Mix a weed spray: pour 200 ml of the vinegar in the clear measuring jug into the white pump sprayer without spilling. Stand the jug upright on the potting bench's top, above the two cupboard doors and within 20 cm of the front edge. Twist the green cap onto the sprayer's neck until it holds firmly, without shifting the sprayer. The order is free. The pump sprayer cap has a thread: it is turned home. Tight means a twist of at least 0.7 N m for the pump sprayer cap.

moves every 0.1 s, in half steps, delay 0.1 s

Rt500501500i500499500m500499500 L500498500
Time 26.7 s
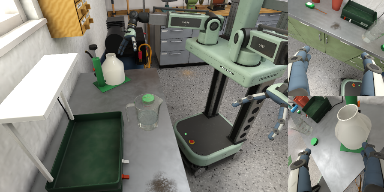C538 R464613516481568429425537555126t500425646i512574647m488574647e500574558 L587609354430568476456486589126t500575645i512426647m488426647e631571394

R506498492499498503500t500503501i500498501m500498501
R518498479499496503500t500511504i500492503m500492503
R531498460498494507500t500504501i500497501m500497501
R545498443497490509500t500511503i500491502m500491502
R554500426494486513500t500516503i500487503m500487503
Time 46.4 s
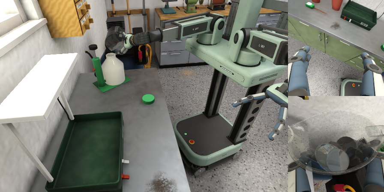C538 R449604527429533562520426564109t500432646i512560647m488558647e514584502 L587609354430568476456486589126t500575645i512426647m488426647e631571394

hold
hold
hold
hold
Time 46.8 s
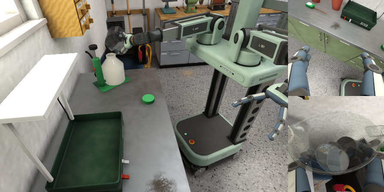C538 R449604527429533562520426564109t500432646i512560647m488558647e514584502 L587609354430568476456486589126t500575645i512426647m488426647e631571394

hold
hold
hold
hold
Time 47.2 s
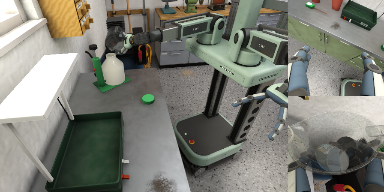C538 R449604527429533562520426564109t500432646i512560647m488558647e514584502 L587609354430568476456486589126t500575645i512426647m488426647e631571394

hold
Rt500544500m500469498
hold
hold
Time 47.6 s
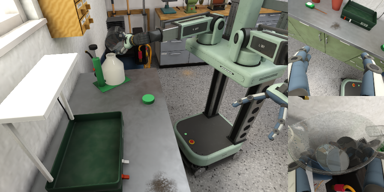C538 R449604527429533562520426564109t500433646i512560647m488558647e514584502 L587609354430568476456486589126t500575645i512426647m488426647e631571394

hold
hold
hold
hold
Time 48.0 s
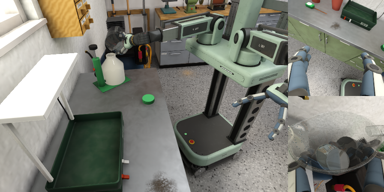C538 R449604527429533562520426564109t500433646i512560647m488558647e514584502 L587609354430568476456486589126t500575645i512426647m488426647e631571394

hold
hold
hold
hold
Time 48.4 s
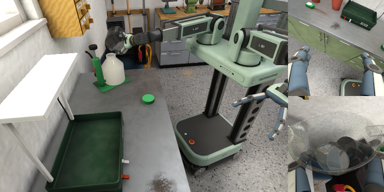C538 R449604527429533562520426564109t500433646i512560647m488558647e514584502 L587609354430568476456486589126t500575645i512426647m488426647e631571394

hold
hold
hold
hold
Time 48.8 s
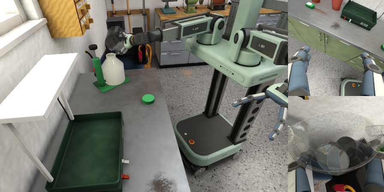C538 R449604527429533562520426564109t500433646i512560647m488558647e514584502 L587609354430568476456486589126t500575645i512426647m488426647e631571394

hold
hold
hold
hold
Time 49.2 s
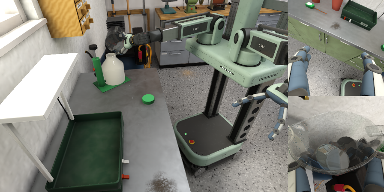C538 R449604527429533562520426564109t500433646i512560647m488558647e514584502 L587609354430568476456486589126t500575645i512426647m488426647e631571394

hold
hold
hold
hold
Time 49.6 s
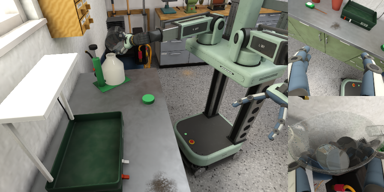C538 R449604527429533562520426564109t500433646i512560647m488558647e514584502 L587609354430568476456486589126t500575645i512426647m488426647e631571394

hold
hold
hold
hold
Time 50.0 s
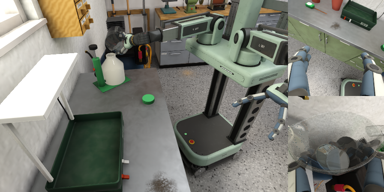C538 R449604527429533562520426564109t500433646i512560647m488558647e514584502 L587609354430568476456486589126t500575645i512426647m488426647e631571394

hold
hold
hold
hold
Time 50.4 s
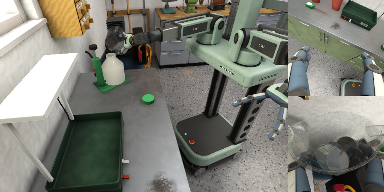C538 R449604527429533562520426564109t500433646i512560647m488558647e514584502 L587609354430568476456486589126t500575645i512426647m488426647e631571394

hold
hold
hold
hold
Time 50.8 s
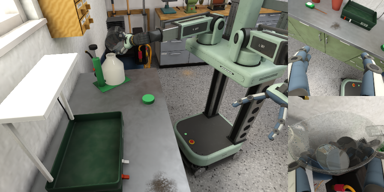C538 R449604527429533562520426564109t500433646i512560647m488558647e514584502 L587609354430568476456486589126t500575645i512426647m488426647e631571394

hold
hold
hold
hold
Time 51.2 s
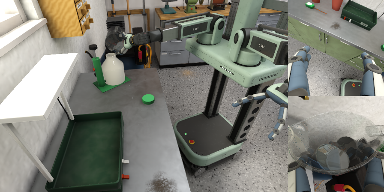C538 R449604527429533562520426564109t500433646i512560647m488558647e514584502 L587609354430568476456486589126t500575645i512426647m488426647e631571394

hold
hold
hold
hold
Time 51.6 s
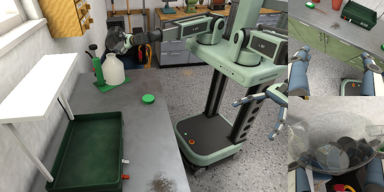C538 R449604527429533562520426564109t500433646i512560647m488558647e514584502 L587609354430568476456486589126t500575645i512426647m488426647e631571394

hold
hold
hold
hold
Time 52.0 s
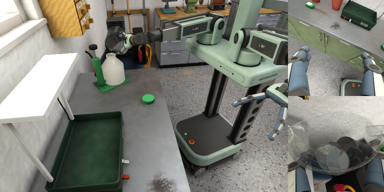C538 R449604527429533562520426564109t500433646i512560647m488558647e514584502 L587609354430568476456486589126t500575645i512426647m488426647e631571394

hold
hold
hold
hold
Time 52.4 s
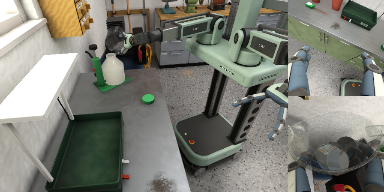C538 R449604527429533562520426564109t500433646i512560647m488558647e514584502 L587609354430568476456486589126t500575645i512426647m488426647e631571394

hold
hold
hold
hold
